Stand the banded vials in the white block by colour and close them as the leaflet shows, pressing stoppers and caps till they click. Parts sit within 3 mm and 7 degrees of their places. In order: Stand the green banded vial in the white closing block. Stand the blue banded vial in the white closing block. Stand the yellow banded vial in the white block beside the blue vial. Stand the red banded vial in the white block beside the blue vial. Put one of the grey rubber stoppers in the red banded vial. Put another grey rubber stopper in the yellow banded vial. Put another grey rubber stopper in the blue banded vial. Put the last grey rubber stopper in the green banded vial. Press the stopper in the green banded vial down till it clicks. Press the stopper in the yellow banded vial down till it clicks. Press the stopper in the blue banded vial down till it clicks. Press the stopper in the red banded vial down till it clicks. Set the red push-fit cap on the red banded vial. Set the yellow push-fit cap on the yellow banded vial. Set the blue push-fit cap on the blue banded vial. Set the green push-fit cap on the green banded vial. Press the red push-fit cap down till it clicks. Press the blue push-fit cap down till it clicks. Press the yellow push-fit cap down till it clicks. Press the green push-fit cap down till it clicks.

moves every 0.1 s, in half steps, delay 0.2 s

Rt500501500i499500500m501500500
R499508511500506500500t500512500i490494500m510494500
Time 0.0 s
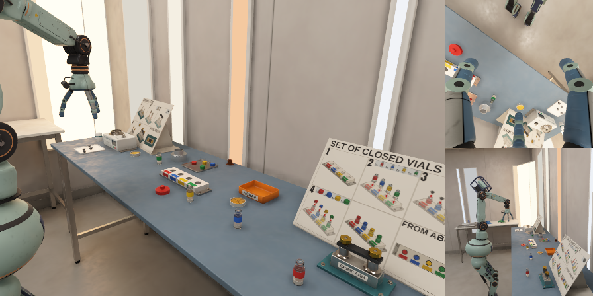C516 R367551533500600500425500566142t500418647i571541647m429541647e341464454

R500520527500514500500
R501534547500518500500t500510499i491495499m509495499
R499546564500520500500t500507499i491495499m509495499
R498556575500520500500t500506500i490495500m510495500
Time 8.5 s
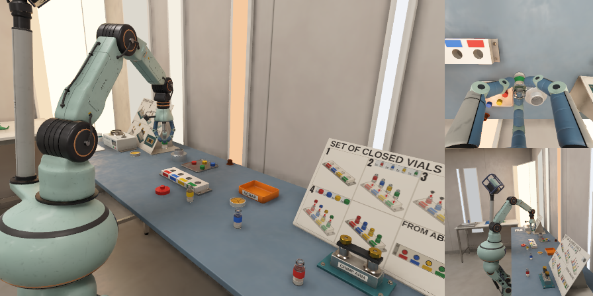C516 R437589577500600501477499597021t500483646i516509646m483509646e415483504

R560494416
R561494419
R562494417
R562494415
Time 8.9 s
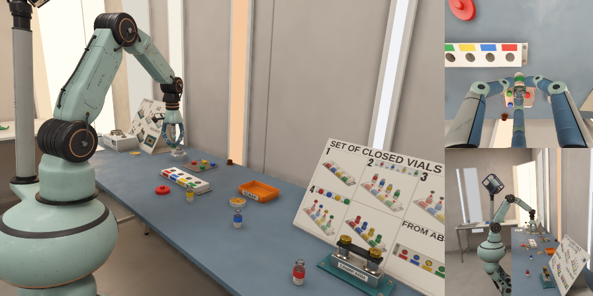C516 R451588558500600501478499598021t500483646i516509646m483509646e417477493

R559494418i485492492m517493491
R561494419
R562496417
R559500418
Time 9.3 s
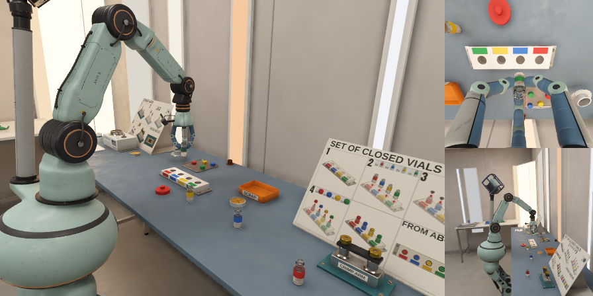C516 R464587540500600500478500598021t500483646i516509646m483510646e420474484

R553506426
R541518444
R521532472500502500500
R506530492
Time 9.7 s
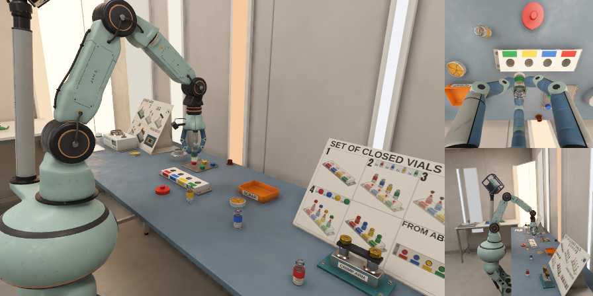C516 R477587523500600500478500598021t500483646i516509646m484510646e423474480

R501516498498500499500
R500506500
R500502500
hold
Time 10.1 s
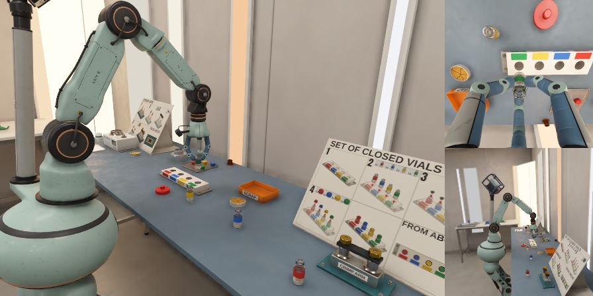C516 R478592521500600500479500598021t500483646i516509646m484510646e425475481

hold
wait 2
R498516499
R496530498
R498534499
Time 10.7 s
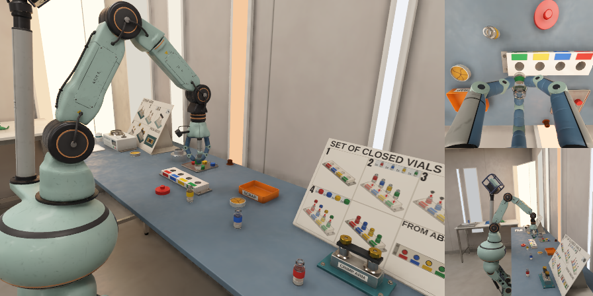C516 R478594521500600500479500598021t500483646i516509646m484510646e426475481

R498534499
R500536500
R500534500
R500534500
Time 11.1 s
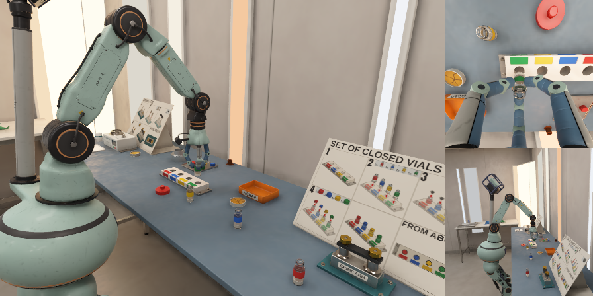C516 R478601521500600500479500598021t500483646i516509646m484510646e428477483

R500532500i484493492m516491492
R499532497
R500530500
R500522500
